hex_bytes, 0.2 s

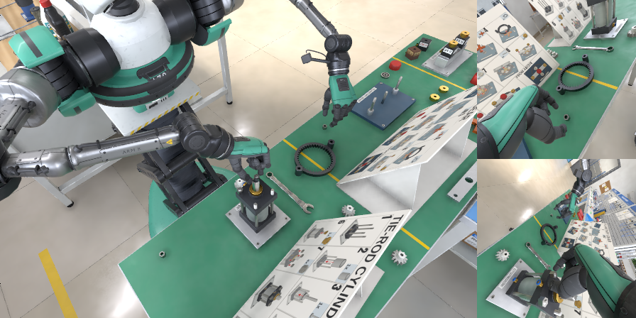R -5 581 387, 23 93 -28, 74 2 67, 9, tips 16 30 124, 16 64 126, 7 44 67, -10 42 59, -22 41 55. L 236 688 664, -13 99 -3, -24 0 97, 21, tips 15 -21 124, 15 -72 125, 6 -43 73, -10 -40 66, -21 -39 59. Base. Camera 733, -6 80 60, 100 8 0

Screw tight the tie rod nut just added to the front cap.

7F77FC7F970A7FA59EE998008008008008008007FA7FD8298007F38278097ED81C800800800800800800C75800800800800800800800800800800800800800800800800800800
